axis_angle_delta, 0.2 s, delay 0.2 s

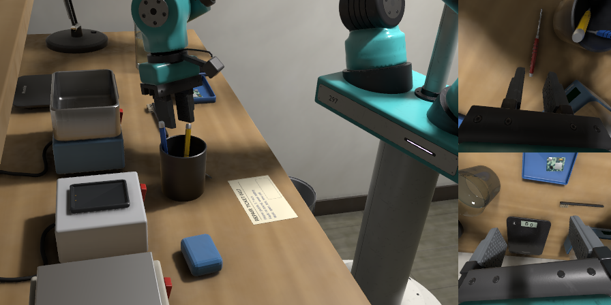R 598 -288 1062, 0 0 -100, 0 100 0, 94. L 710 0 932, -3 24 -97, 99 15 1, 30. Camera 1110 751 1358, -49 -71 -50, -84 54 5

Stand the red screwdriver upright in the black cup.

right position: 0.0 0.0 0.0
left position: 0.1 -0.4 -4.0; rotation: 0.02 0.03 1.00 0.5
